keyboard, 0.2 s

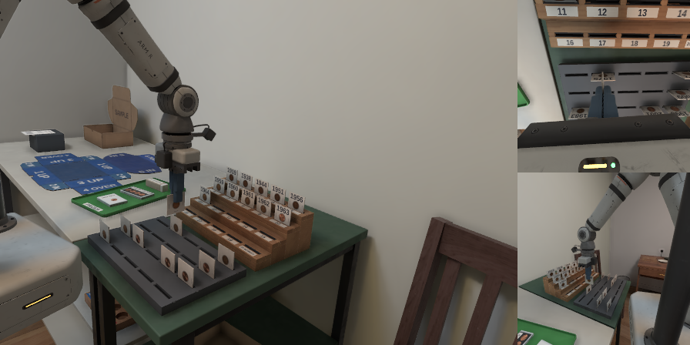R -171 306 793, 0 100 -1, 75 0 -66, 1. Base. Camera 1238, 2 28 96, 100 -8 0

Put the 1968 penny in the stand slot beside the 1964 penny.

> d25 w26 q23 z3
